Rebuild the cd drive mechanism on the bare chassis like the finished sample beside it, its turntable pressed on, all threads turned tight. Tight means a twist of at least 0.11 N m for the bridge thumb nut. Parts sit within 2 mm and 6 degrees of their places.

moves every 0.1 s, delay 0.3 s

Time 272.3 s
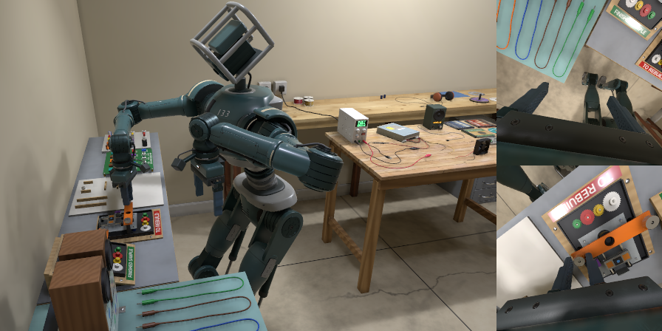C524 R396673554501600500503500400025e384614628 L473633482500600500451500587110e540593450

R500500500500447500500
R500499500500447500500
R500500500500447500500
R500500500500447500500
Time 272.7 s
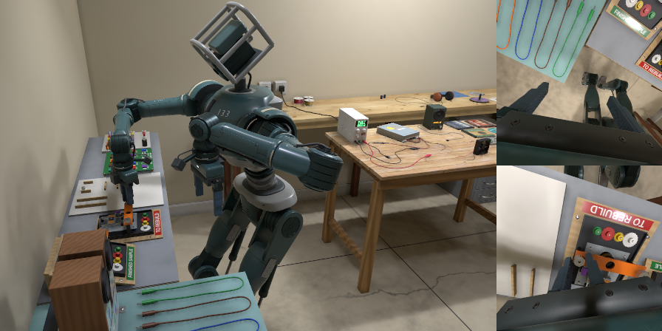C524 R396673554501600500574500433025e384612627 L473633482500600500451500587110e540593450

R500500500500447500500
R500500500500447499500
R500500500500447499500
R500500500500446500500
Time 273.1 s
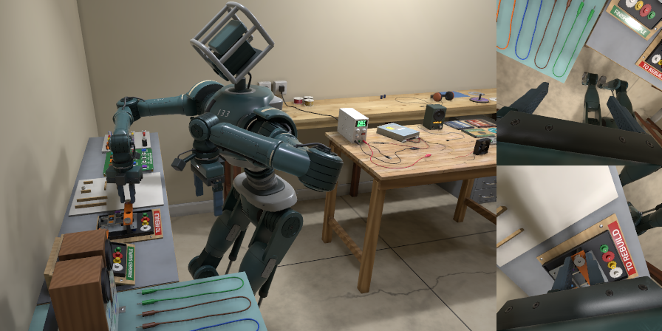C524 R396673554500600500600499506025e384611627 L473633482500600500451500587110e540593450

R500500500500450500500
R500500500500469500500
R500500500500489500500
hold
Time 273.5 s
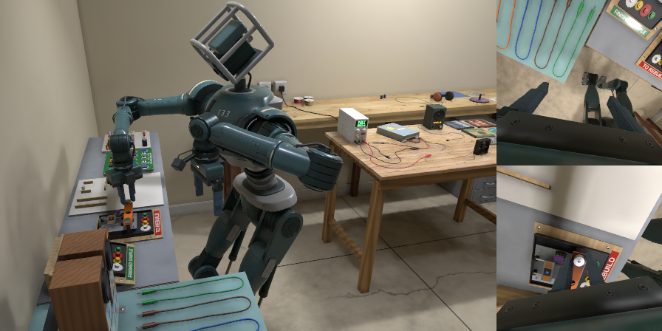C524 R396673554501600500565499576025e384610627 L473633482500600500451500587110e540593450

hold
R500500500500501500485
hold
R500500500500500500500
hold
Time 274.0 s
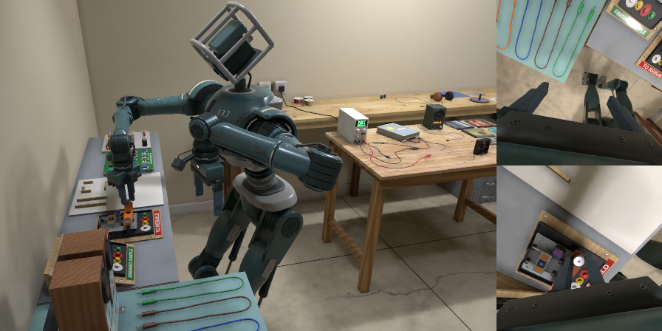C524 R396673553501600500550499587025e384610627 L473633482500600500451500587110e540593450

hold
hold
R500500501500521500500e500498500
R500500501500542500500
R500500501500550500500
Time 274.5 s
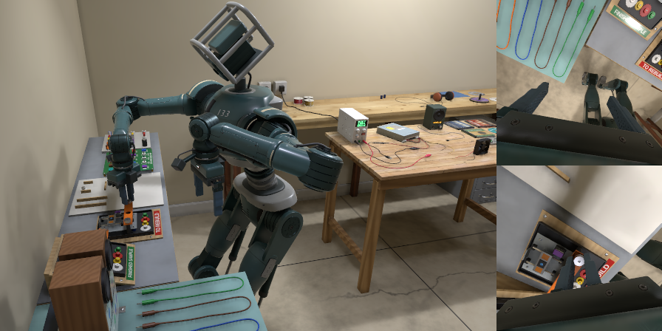C524 R396673553501600500550499586019e384610627 L473633482500600500451500587110e540593450

R500500500500551500500
R500500500500551500500
R500500501500550500500
R500500501500550500500e500499500
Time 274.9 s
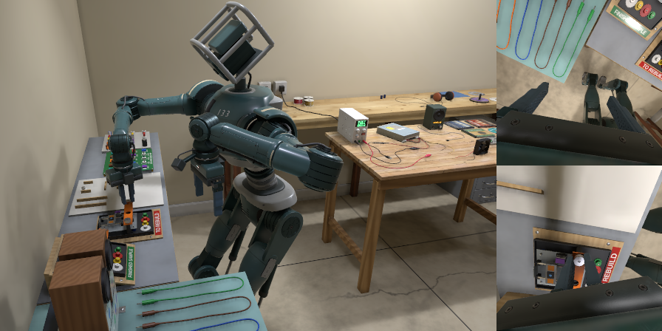C524 R396673553501600500585499552019e384610627 L473633482500600500451500587110e540593450

R500500501501551500500
R500500501501551500500
R500500500501550500500
R500500500500550500500
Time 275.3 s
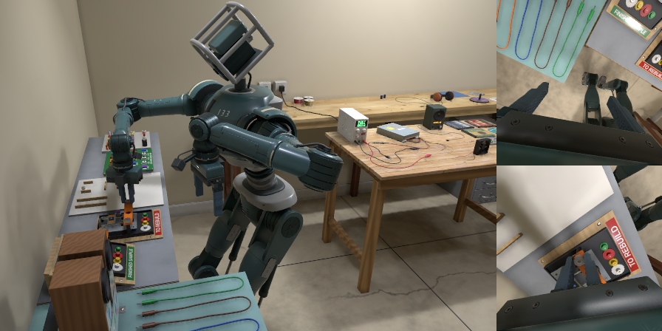C524 R396673553501600500598499479019e384611627 L473633482500600500451500587110e540593450

R500500501500550500500
R500500501500551500500
R500500501501547500500
R500500500501529500500
